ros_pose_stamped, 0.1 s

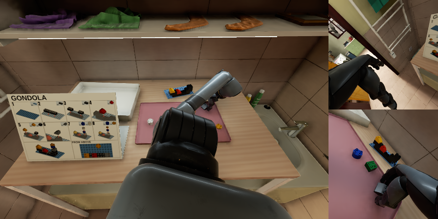R -11 -736 22, 1 1 -100, 69 -72 0, 42, tips 17 17 124, 26 76 125, 6 76 125, -13 40 67. L 552 87 348, 0 0 -100, -100 0 0, 96, tips 17 13 122, 29 -106 123, 6 -107 125, -18 -107 121. Base. Head -75 45. Camera 72 -79 594, 19 -69 -70, -96 -27 0
right_pose: {position: {x: -0.0107, y: -0.7362, z: 0.0219}, orientation: {x: -0.927, y: -0.375, z: -0.004, w: 0.001}}
right_gripper: {position: 0.0423}
right_thumb: {thumb_x: 0.0172, thumb_y: 0.0173, thumb_z: 0.1238}
right_index: {index_x: 0.0262, index_y: 0.0763, index_z: 0.1249}
right_middle: {middle_x: 0.0056, middle_y: 0.0760, middle_z: 0.1248}
right_ring: {ring_x: -0.0131, ring_y: 0.0403, ring_z: 0.0665}
left_pose: {position: {x: 0.5517, y: 0.0865, z: 0.3485}, orientation: {x: 0.707, y: -0.707, z: 0.000, w: 0.000}}
left_gripper: {position: 0.0960}
left_thumb: {thumb_x: 0.0169, thumb_y: 0.0127, thumb_z: 0.1220}
left_index: {index_x: 0.0291, index_y: -0.1060, index_z: 0.1235}
left_middle: {middle_x: 0.0056, middle_y: -0.1069, middle_z: 0.1246}
left_ring: {ring_x: -0.0180, ring_y: -0.1070, ring_z: 0.1210}
base: {forward: 0.0000, left: 0.0000, turn_left: 0.000}
head: {pan: -1.302, tilt: 0.779}

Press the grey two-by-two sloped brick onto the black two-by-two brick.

right_pose: {position: {x: -0.0109, y: -0.7359, z: 0.0207}, orientation: {x: -0.927, y: -0.375, z: -0.003, w: 0.001}}
right_gripper: {position: 0.0425}
right_thumb: {thumb_x: 0.0171, thumb_y: 0.0175, thumb_z: 0.1238}
right_index: {index_x: 0.0265, index_y: 0.0763, index_z: 0.1249}
right_ring: {ring_x: -0.0132, ring_y: 0.0403, ring_z: 0.0667}
left_pose: {position: {x: 0.5516, y: 0.0866, z: 0.3485}, orientation: {x: 0.707, y: -0.707, z: 0.000, w: 0.000}}
